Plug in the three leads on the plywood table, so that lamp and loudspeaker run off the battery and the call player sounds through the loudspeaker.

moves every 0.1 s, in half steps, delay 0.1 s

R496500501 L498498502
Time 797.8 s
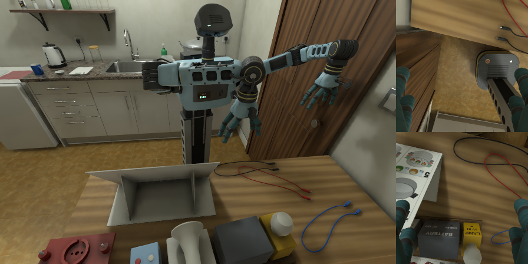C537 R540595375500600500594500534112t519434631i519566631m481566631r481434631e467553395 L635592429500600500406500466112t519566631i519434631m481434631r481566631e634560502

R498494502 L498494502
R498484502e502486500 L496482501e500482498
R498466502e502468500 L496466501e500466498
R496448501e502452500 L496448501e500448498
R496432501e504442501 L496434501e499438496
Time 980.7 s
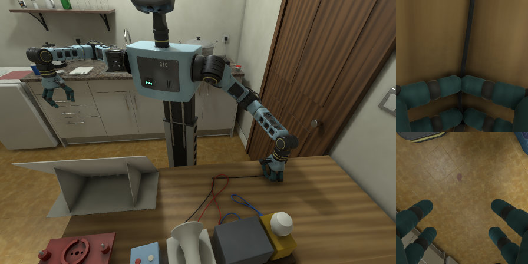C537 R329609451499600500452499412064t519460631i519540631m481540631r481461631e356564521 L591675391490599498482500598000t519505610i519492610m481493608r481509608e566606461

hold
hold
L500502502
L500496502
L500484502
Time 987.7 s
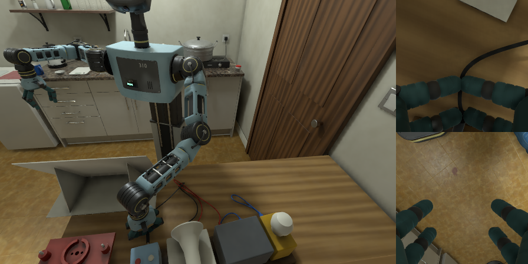C537 R308609447499600500452500412064t519460631i519540631m481540631r481461631e335564518 L458666324498600507588498548000t519505610i519492610m481493609r481509609e501605384

L502498500498502500500
hold
hold
L505498493
L506496485
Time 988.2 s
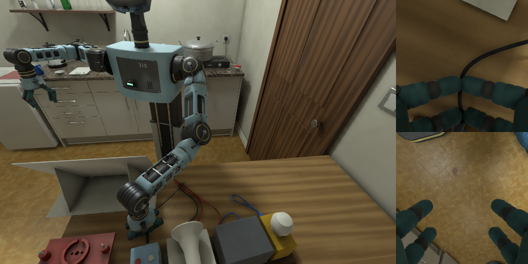C537 R308609447499600500452500412064t519460631i519540631m481540631r481461631e335564518 L458666323498600506588498547000t519505610i519492610m481493609r481509609e501605384

L506496485
hold
hold
hold
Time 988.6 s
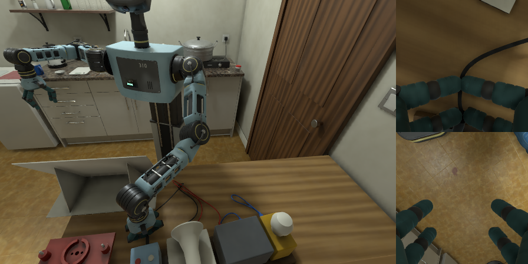C537 R308609447499600500452500412064t519460631i519540631m481540631r481461631e335564518 L459666321498600506588498547000t519505610i519492610m481493609r481509609e500604382

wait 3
L504498501
hold
hold
L504498503
hold
L502500498
L503500494
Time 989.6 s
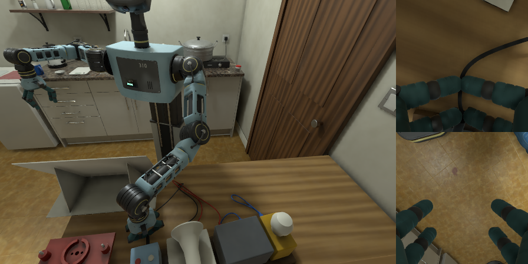C537 R308609447499600500452500412064t519460631i519540631m481540631r481461631e335564518 L459666321498600506588498547000t519505610i519492610m481493609r481509609e500604382

L503498490
L506498489
L506498487
L506500485
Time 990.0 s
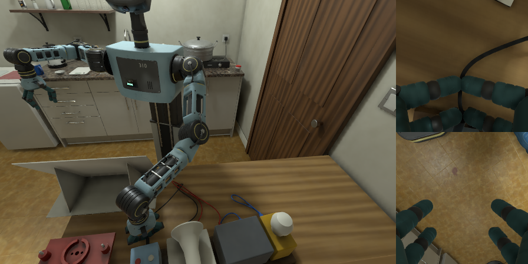C537 R308609447499600500452500412064t519460631i519540631m481540631r481461631e335564518 L459666319498600506588498547000t519505610i519492610m481493609r481509609e499603382

L506500485
L506500487
hold
hold
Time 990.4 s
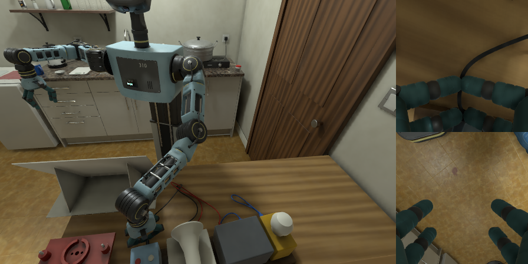C537 R308609448499600500452500412064t519460631i519540631m481540631r481461631e335564518 L459666318498600506588498547000t519505610i519492610m481493609r481509609e497601381

hold
hold
L507500493
L508500489r500496498
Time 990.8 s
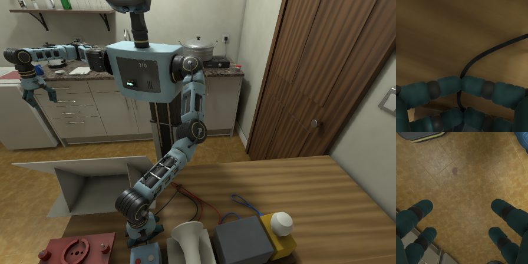C537 R308609447499600500452500412064t519460631i519540631m481540631r481461631e335564518 L459666317498600506588498547000t519505610i519492610m481494608r481509608e497601380

L508500485t500495496i500507495m500504497r500495497
L508500483i500508495
L510500483i500508494m500505496r500494496
Lt500494496i500509494m500506496
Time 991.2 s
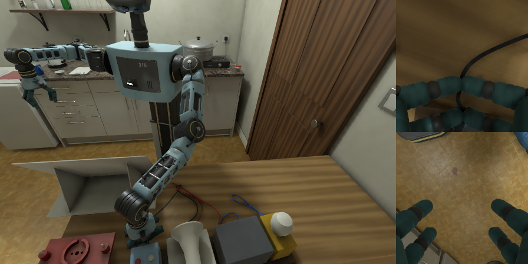C537 R308609448499600500452499412064t519460631i519540631m481540631r481461631e335564518 L459666317499600506588498547000t519505610i519493610m481494608r481508608e496600380

Lt500494495m500506495r500493495
Lt500493495i500510493m500507495
Lm500508494r500492494
Lt500493494i500511492r500491494
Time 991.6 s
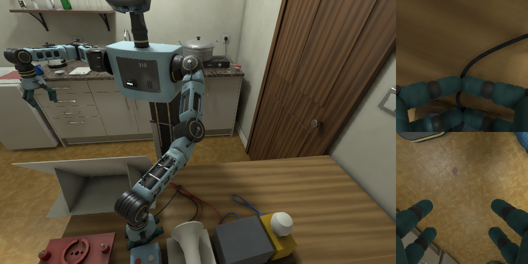C537 R308609448499600500452499412064t519460631i519540631m481540631r481461631e335564518 L460666316499600506589498547000t519505610i519493610m481493608r481508608e495599379

Lt500492494i500512491m500509493
L506500497r500490493
L506500501t500492493i500512490m500510492r500490492
L503498504t500491493i500513490r500489492
L503498508i500513489m500511490r500489491
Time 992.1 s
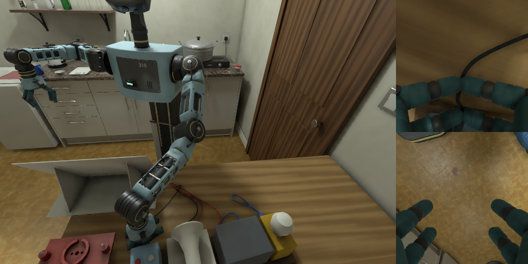C537 R308609447499600500452500412064t519460631i519540631m481540631r481461631e335564518 L460666316499600506589498546000t519505610i519493609m481493609r481508608e496600380

Lt500491492i500514489m500512490r500488491
Li500514488r500488490
Lt500490492m500513489
hold
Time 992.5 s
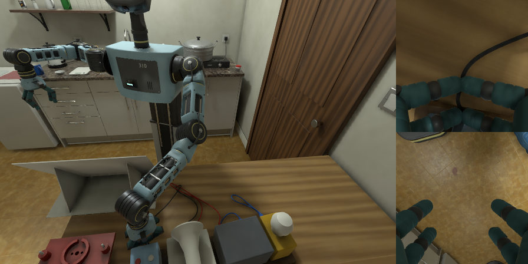C537 R308609447499600500452500412064t519460631i519540631m481540631r481461631e335564518 L460666316499600506589498546000t519505609i519493609m481493609r481507608e497601380

hold
L503500506500498500500
hold
hold
hold
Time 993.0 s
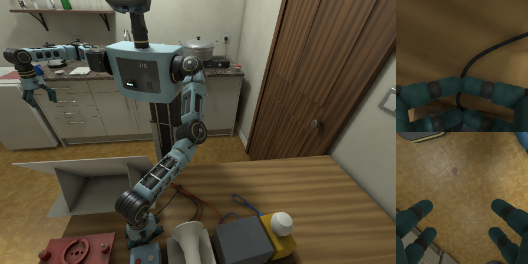C537 R308609447499600500452500412064t519460631i519540631m481540631r481461631e335564518 L460666316498600506588498547000t519505609i519493609m481493609r481507608e497601380

hold
hold
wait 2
Lt500492493i500513490m500512490r500490492
Lt500502504i500503502m500502502r500499504
